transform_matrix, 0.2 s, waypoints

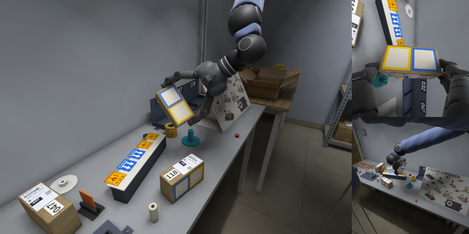R 647 -222 230, 76 -2 -65, 63 -26 73, 134, tips 0 -79 177, 15 78 179, -15 78 178. Base. Camera 487 318 458, 28 -85 -45, -95 -30 -3
matrix: 0.183 0.628 0.757 0.647 0.965 -0.262 -0.016 -0.222 0.188 0.733 -0.654 0.230; gripper: 0.134; thumb: 0.000 -0.079 0.177; index: 0.015 0.078 0.179; middle: -0.015 0.078 0.178
base: 0.000 0.000 0.000

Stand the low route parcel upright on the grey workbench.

matrix: 0.232 0.613 0.755 0.636 0.931 -0.365 0.010 -0.221 0.281 0.701 -0.655 0.225; gripper: 0.119; thumb: 0.000 -0.067 0.179; index: 0.015 0.068 0.181; middle: -0.015 0.065 0.180
